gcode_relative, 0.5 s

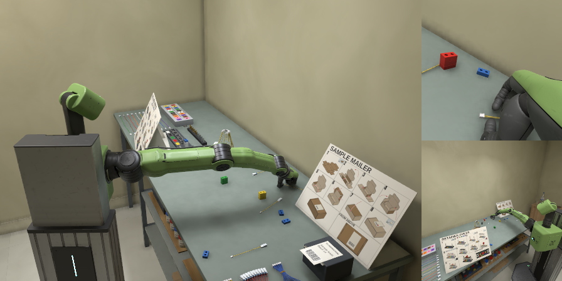R 365 -810 -3, 27 6 -96, 59 -80 11, 8, tips 18 30 106, 18 64 108, 6 43 75, -10 40 66. Base. Camera -1167 -470 913, 91 0 -41, 0 -100 -1

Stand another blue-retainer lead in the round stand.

G91 G1 X1.3 Y-0.6 Z-0.2 A0.0 B0.0 C0.0 S0.1
M100 (thumb) 0.1 2.3 -0.3
M100 (index) 1.1 -7.6 0.3
